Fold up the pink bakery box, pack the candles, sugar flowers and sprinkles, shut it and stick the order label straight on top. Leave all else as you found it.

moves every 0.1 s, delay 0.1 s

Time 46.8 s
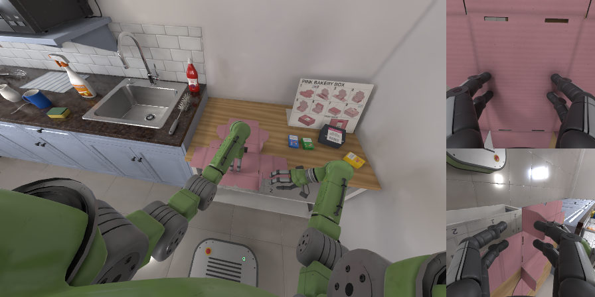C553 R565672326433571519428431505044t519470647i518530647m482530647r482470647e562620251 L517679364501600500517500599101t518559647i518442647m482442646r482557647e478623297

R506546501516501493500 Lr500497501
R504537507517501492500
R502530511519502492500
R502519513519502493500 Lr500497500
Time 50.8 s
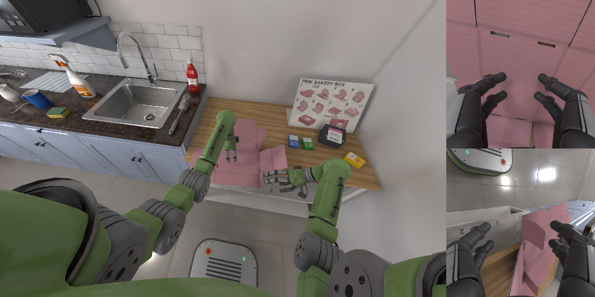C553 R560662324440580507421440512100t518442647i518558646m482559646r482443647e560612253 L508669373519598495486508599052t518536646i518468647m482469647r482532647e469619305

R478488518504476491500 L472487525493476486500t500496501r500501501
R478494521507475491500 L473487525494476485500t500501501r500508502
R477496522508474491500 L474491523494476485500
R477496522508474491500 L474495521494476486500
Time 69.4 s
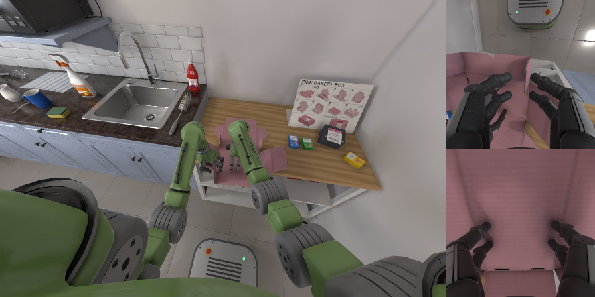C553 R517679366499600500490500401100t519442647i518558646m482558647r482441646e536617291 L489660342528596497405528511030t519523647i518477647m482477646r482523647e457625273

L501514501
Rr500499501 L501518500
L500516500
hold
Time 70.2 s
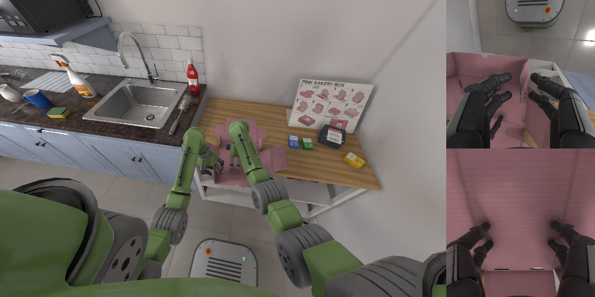C553 R517679366499600500490500401101t519442647i518558646m482558647r482441647e536617291 L489667343528596497405528511030t519523647i518477647m482477646r482523647e457628272

Rr500500501 Li500518494
Li500518494
Rr500501500 Li500516493
Ri500503500 Lt499496499i500515493
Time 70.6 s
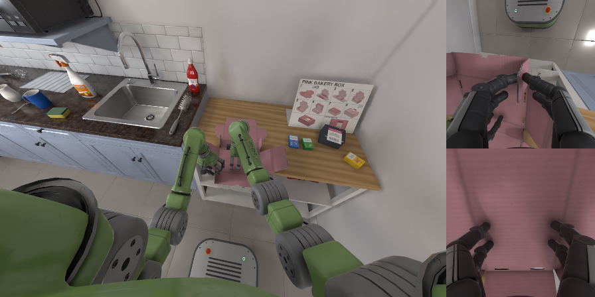C553 R517679366499600500490500401101t519442647i518558646m482558646r482441647e536617291 L489667343528596497405528511001t519509647i518492642m482469647r482531647e457628272

Lt499493498i500516491
Rm500501500 Lt499490496i500517490
Rr500501500 Lt499487494
Lt499484492
Lt500482491
Rr500502501
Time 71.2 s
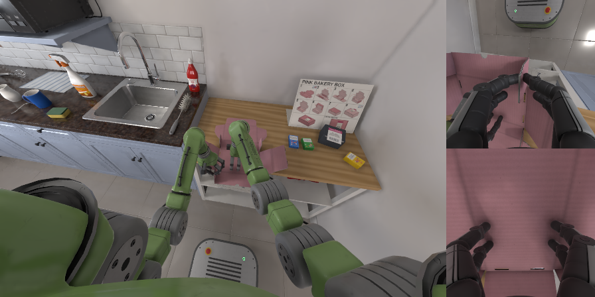C553 R517679366499600500490500401101t519442647i518559646m482558646r482441646e536617291 L489667343527596497404527511000t518509646i518494642m482469647r482531647e457628272

Rt500501500
hold
L501497503
Ri500502501 L502493509
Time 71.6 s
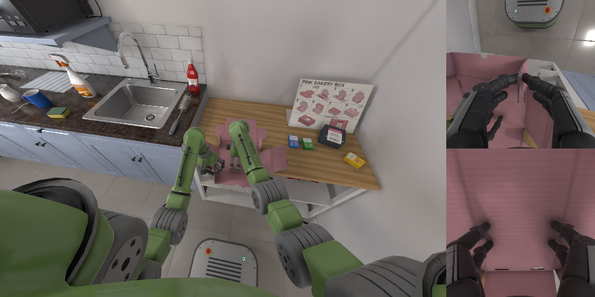C553 R517679366499600500490500401101t519442647i518559646m482558646r482441646e536617291 L489667343527596497404527511000t518508646i518493642m482469647r482531647e457628272

L503490515
Rr500503501 L504490520
L504492522
L504494524
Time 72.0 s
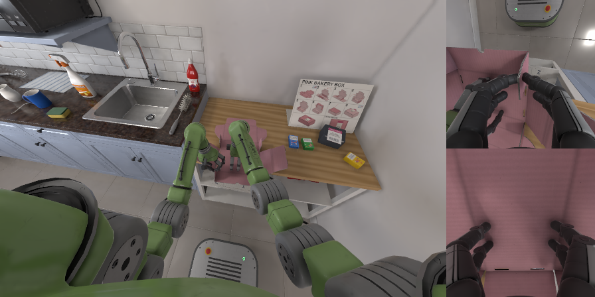C553 R517679366500600500489500401100t519442647i518558647m482559646r482441646e536617291 L490664350527596496404527511000t519507646i518493642m482469647r482531647e459625280

Rm500499500 L504497525
Rr500504501 L505500525
L504503524
Rr500505501 L504506524
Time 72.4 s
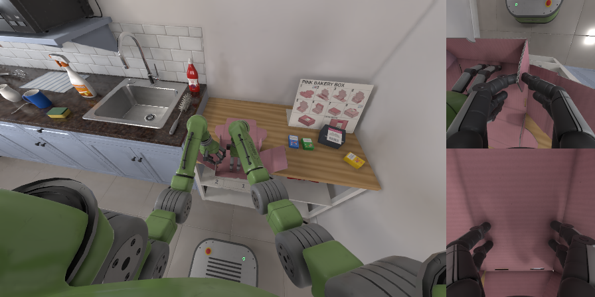C553 R517679366500600500489500401100t519442647i518558647m482558646r482441646e536617291 L491664359527596496404527511000t519507646i518492643m482469647r482531647e460623289

L504510523
L503513521
L502512516
Rr500505502
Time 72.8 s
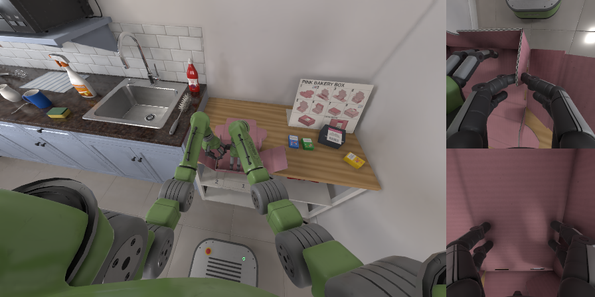C553 R517679366500600500489500401100t519442647i518558647m482558646r482441646e536617291 L492669368527596496404528511000t519505645i518491643m482469647r482531647e461622296

Rr500506502 L501502503
hold
hold
L501500501t500501500i500510495
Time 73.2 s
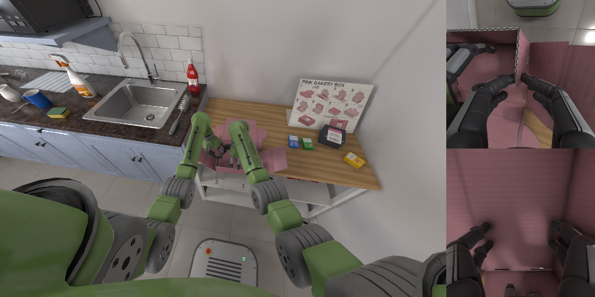C553 R517679366500600500489500401100t519442647i518558647m482558646r482441647e536617291 L492669368527596496404527511000t519506645i518491643m482469647r482531647e461622296

Lt500501500i500501500
Ri500502500r500506501 Li500499500m500499500r500501500
Lt500500499i500498500m500498500r500502500
Rr500506501 Lt500501500i500498500m500497500r500503500
Rr500506501 Lt500502500i500498500m500496500r500504500
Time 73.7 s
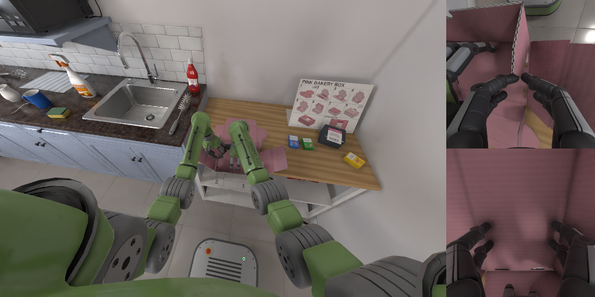C553 R516679366500600500489500401101t519442647i518559646m482559646r482442647e536617291 L492669368528596497405528511003t519508645i518489643m482467647r482532647e461622296

Lt499512501i500489502m500493500r500507500
Ri500501501r500506501 Lt499516501i500488502m500496500r500504500
Lt499514501i500489502m500499500r500501500
Ri500500501 Li500493502m500502500r500498500
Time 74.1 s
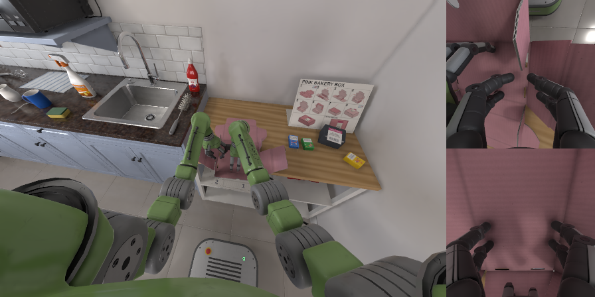C553 R516679366499600500489500401101t519442647i518559646m482559646r482442647e536617291 L492669368528596497405528511028t518523646i518478645m482463647r482537647e461622295

Rm500499501 Lt500503500m500504500r500496500
Lm500504500r500495500
L501499506505500500500t500501500i500499500m500505500r500495500
L502498517512500499500i500499500m500505500r500495500
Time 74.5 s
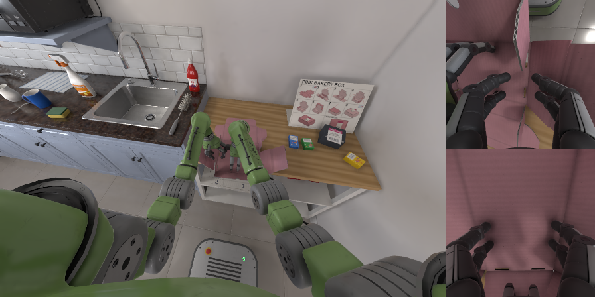C553 R516679366499600500489500401101t519442647i518559646m482558647r482442646e536617291 L492669369528596499405528511035t518525646i518475646m482467647r482533647e461623295

L504497526518500498500m500505500r500495500
Ri500499501 L504497530519500498500m500505500r500495500
Rr500507501 L504498531515500498500m500504500
Rm500499500 L504499532508500499500m500503500
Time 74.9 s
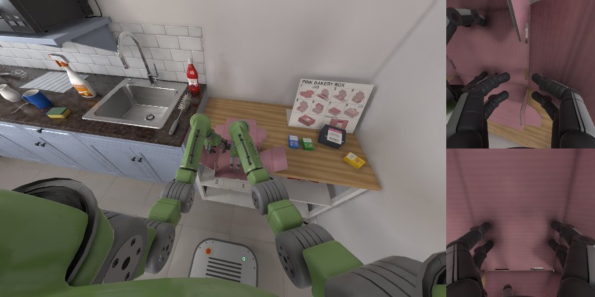C553 R517679366499600500489500401100t519442647i518559647m482558647r482441646e536617291 L494668383531593522405527518035t518526646i518474646m482473647r482527647e461626294

L504499533
L504499534
L504499527
L502499513
